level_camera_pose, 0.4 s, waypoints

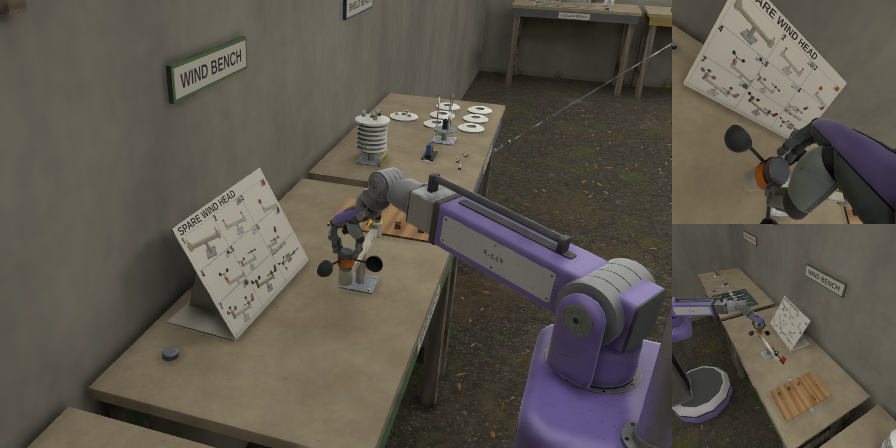R 42 765 1419, 6 100 4, -77 2 64, 38, tips 16 21 121, 24 75 123, 7 74 123, -9 31 78, -19 33 70. Base. Camera 938, 1 44 90, 100 -2 0
R510691605506600504423502564038t500500500i500500500m500500500r500500500l500500500 B500500500

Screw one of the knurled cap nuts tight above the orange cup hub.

R510691605506600504423502564032t499503500i500497500m500496500l500500501
